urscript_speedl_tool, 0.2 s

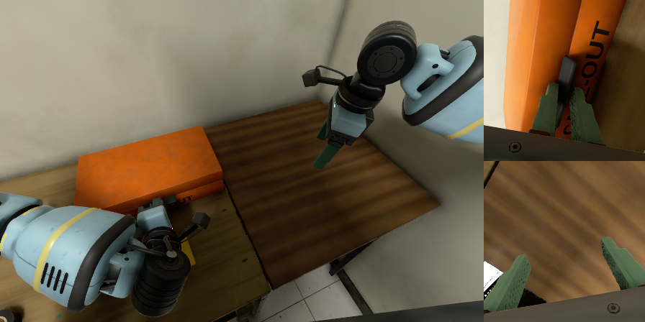R 174 336 334, -16 98 5, 30 0 95, 80. L -192 450 254, -35 44 83, 17 90 -40, 15. Base. Head -6 49. Camera 1306, 0 75 66, 100 0 0

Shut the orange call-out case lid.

speedl(in_tool([0.000, 0.000, 0.000, 0.00, 0.00, 0.00]), a=5) # right
rq_move(69) # right
speedl(in_tool([0.000, 0.008, 0.004, 0.00, 0.00, 0.00]), a=5) # left
rq_move(224) # left
set_base([0.000, 0.000, 0.00])
set_head([0.00, 0.00])
